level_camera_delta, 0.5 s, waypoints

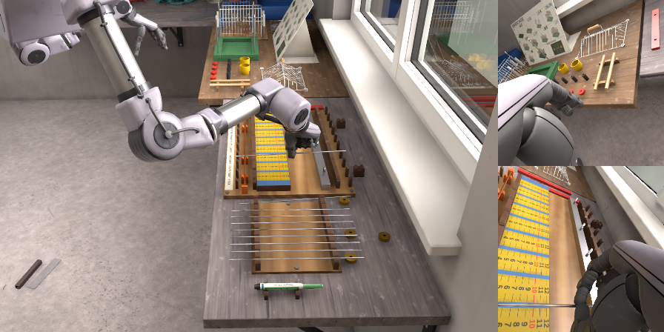R 113 654 1088, -6 100 6, 48 -3 88, 0, tips 15 39 108, 21 51 109, 5 43 66, -12 41 59, -27 39 53. L -369 553 1680, 0 100 0, -76 0 -64, 96, tips 15 12 123, 26 -105 124, 5 -106 125, -16 -106 122, -40 -102 103. Base. Camera 743, -1 53 85, 100 1 0

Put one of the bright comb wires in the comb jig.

R509532528495500501500t501502498i500496498m500500499r500500500l500500500 L500500499500500500500t500500500i500500500m500500500 B500500500
